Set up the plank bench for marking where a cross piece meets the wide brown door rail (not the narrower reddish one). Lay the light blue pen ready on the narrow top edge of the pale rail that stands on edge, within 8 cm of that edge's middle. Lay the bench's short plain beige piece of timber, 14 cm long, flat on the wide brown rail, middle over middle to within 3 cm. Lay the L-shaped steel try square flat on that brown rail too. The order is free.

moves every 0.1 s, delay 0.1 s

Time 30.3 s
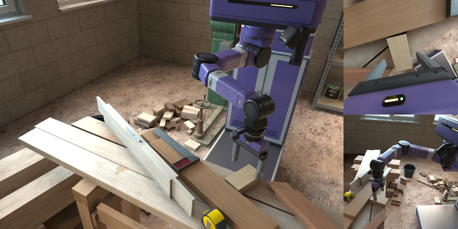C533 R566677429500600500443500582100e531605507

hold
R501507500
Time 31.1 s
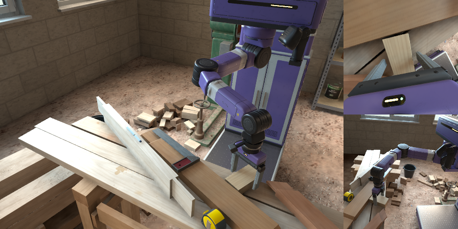C533 R566691428500600500443500582100e531613506

R500502500
R500499501
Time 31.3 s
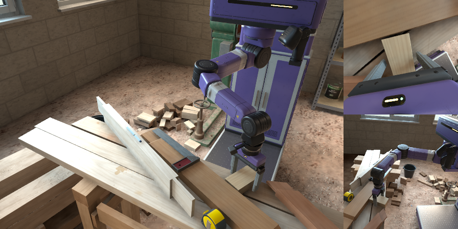C533 R566692428500600500443500582100e531613505

R501498501500500501460
R500498501500500501460
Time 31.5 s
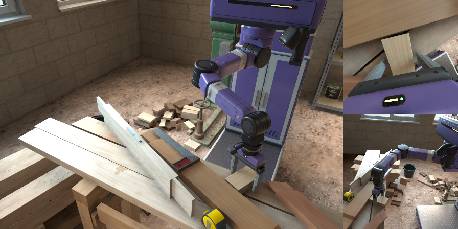C533 R566692428500600500443500582094e531613505

R500499500500500500460
R500499500500500500460
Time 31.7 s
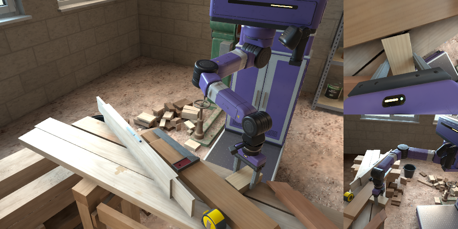C533 R566692428499600500443500582069e531613505

R501499500500500500490
R501499501499500500490
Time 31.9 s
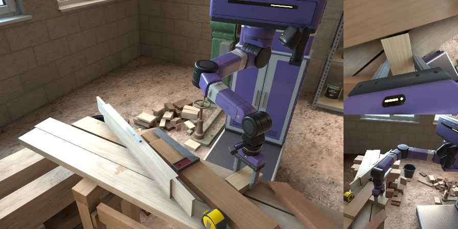C533 R566692428499600500443499582069e532613505

R500499501499500500490
R500499501500500500500
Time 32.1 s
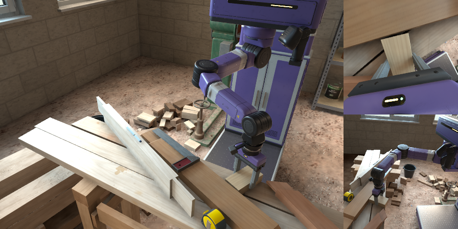C533 R566692428500600500443500582069e531613506

hold
hold
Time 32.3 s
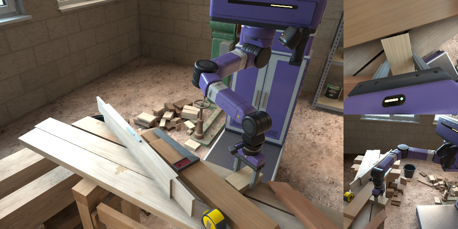C533 R566692428499600500443500582069e531613505

hold
R500491500
R500482500
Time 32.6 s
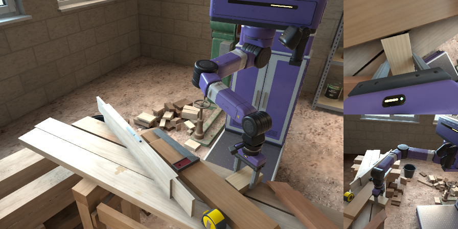C533 R566691428499600500443500582069e531613505

R499468500e499482502
R496459501e499476503
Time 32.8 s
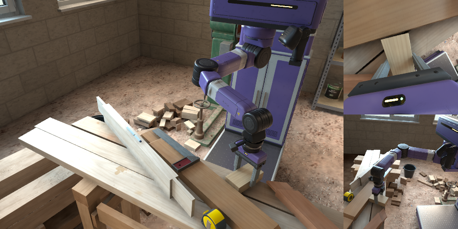C533 R566685428500600500443500582069e531609506

R485460500500499500500e497477506
R474468500
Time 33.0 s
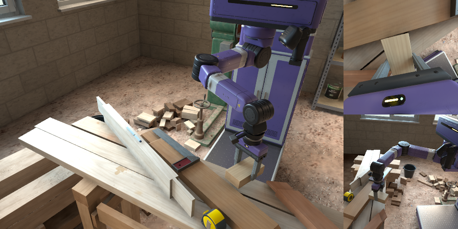C533 R563677428499600500442500582069e531604507

R463480499500499500500
R455492499500499500500
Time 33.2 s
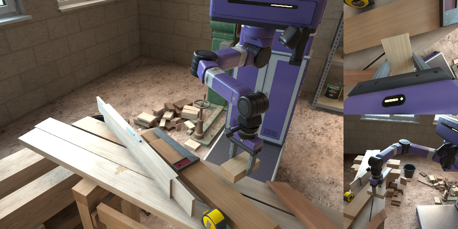C533 R556672428500600500442500581069e529602509

R451499499500499500500
R451502499e494502507
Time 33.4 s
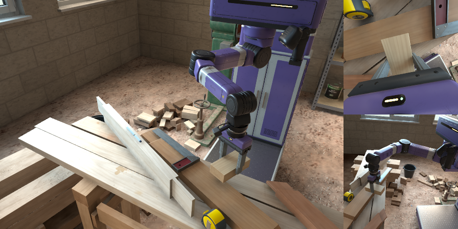C533 R545672428500600500441500581069e527604511

R454505499500499501500e496503505
R459507499e497505504
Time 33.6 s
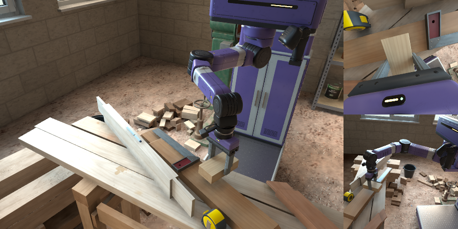C533 R535674428500600500441500580069e526604512

R472510499
R485510500
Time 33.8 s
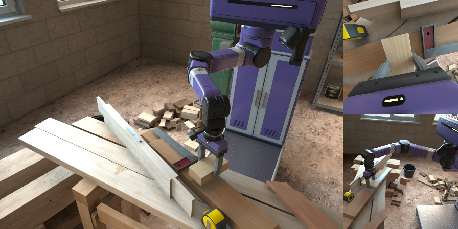C533 R528676427500600500440500580069e526606513

R495506500
hold
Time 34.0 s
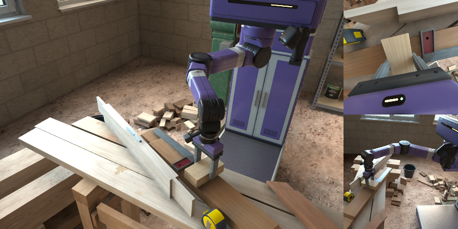C533 R526678427500600500440500580069e526607513

hold
hold
R500498501
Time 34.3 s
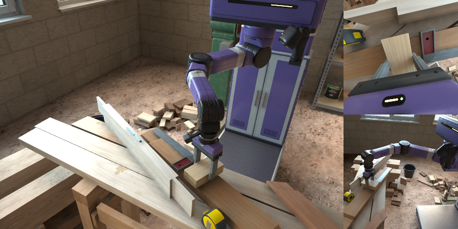C533 R526678427499600500440500580069e526607513

hold
R501501501
R501505500
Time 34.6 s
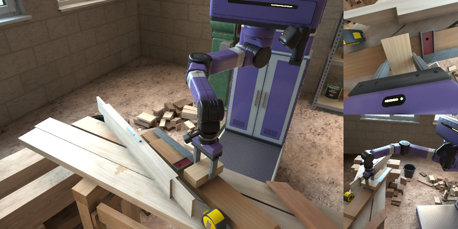C533 R526679427499600500440500580069e526608513

R500507501
R500507501499499499521
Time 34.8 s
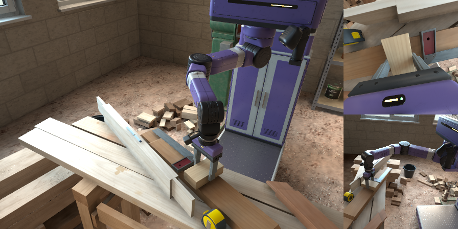C533 R526681427499600500440499580069e526609513

hold
R501499500500500500500
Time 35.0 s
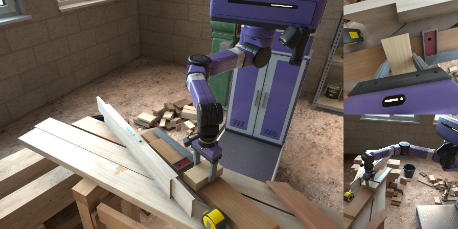C533 R526682427500600499440501580084e525610513

hold
hold
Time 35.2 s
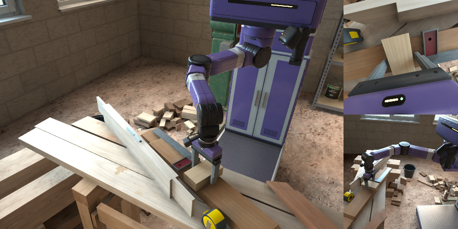C533 R526682427500600500440500580090e526610513

hold
R500489501
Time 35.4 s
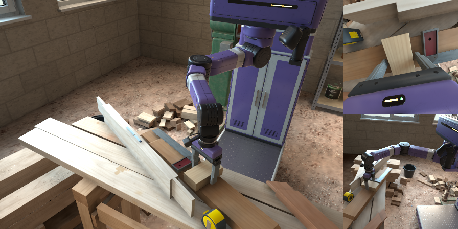C533 R526682427500600500440500580090e526610513

R500478501
R500463501e502478499
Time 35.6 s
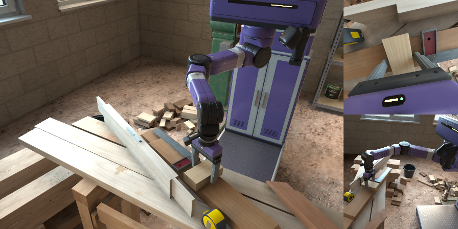C533 R526678427500600500440500580090e526608513

R500452500500500500520e504472499
R501446500e505472500
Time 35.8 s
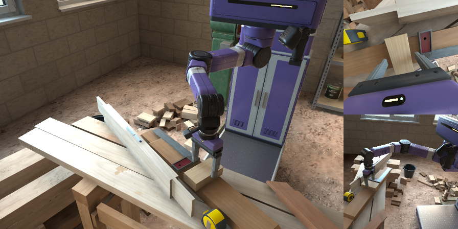C533 R526668427500600500440500580090e526602513

R501449501e506475498
R501460501e506480498
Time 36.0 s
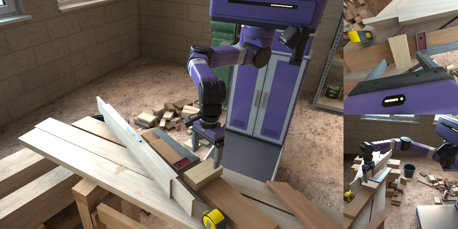C533 R526657427500600500440500580110e527596513

R501472500
R500485500
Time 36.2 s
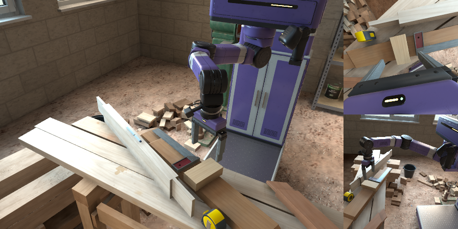C533 R526651427500600500440500580110e529593512

hold
R500499501
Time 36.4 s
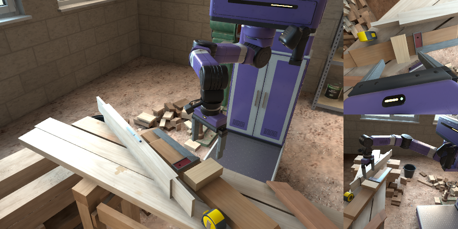C533 R526650427500600500440500580110e529592512

hold
hold
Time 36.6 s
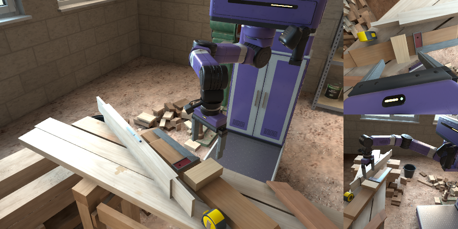C533 R526650427500600500440500580110e529592512

hold
hold
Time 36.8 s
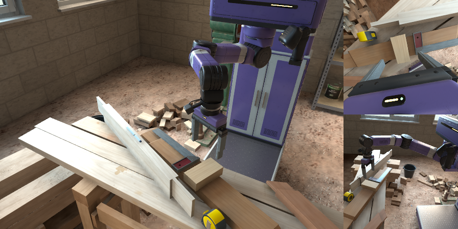C533 R526650427500600500440500580110e529592512

hold
hold
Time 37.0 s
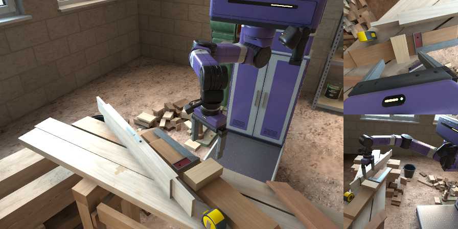C533 R526650427500600500440500580110e529592512

hold
hold
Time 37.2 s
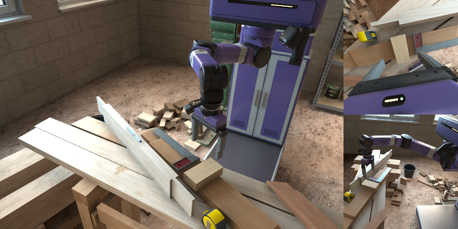C533 R526650427500600500440500580110e529592512

done
